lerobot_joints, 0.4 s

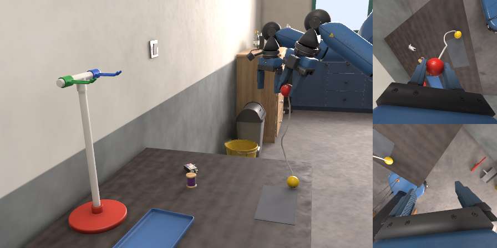R joints -1 27 85 1 -111 141, 591 -209 308, 2 1 -100, 64 -77 0, 94. L joints -18 13 113 1 -105 67, 532 66 360, 34 -13 -93, -69 64 -34, 40. Torso joints 830. Base. Camera 592 1223 597, 23 -93 -29, -97 -23 -4
{"right_j1.pos": -0.6, "right_j2.pos": 27.1, "right_j3.pos": 84.5, "right_j4.pos": 0.5, "right_j5.pos": -110.6, "right_j6.pos": 140.9, "right_grip.pos": 100, "left_j1.pos": -17.9, "left_j2.pos": 13.0, "left_j3.pos": 113.3, "left_j4.pos": 1.0, "left_j5.pos": -105.3, "left_j6.pos": 67.0, "left_grip.pos": 42, "t1.pos": 830.4, "forward.pos": 0.0, "left.pos": 0.0, "turn_left.pos": 0.0}

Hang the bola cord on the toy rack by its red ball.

{"right_j1.pos": -0.6, "right_j2.pos": 27.1, "right_j3.pos": 84.6, "right_j4.pos": 0.5, "right_j5.pos": -110.7, "right_j6.pos": 140.9, "right_grip.pos": 100, "left_j1.pos": -18.1, "left_j2.pos": 14.9, "left_j3.pos": 114.8, "left_j4.pos": 0.5, "left_j5.pos": -108.9, "left_j6.pos": 62.8, "left_grip.pos": 30, "t1.pos": 830.4, "forward.pos": 0.0, "left.pos": 0.0, "turn_left.pos": 0.0}
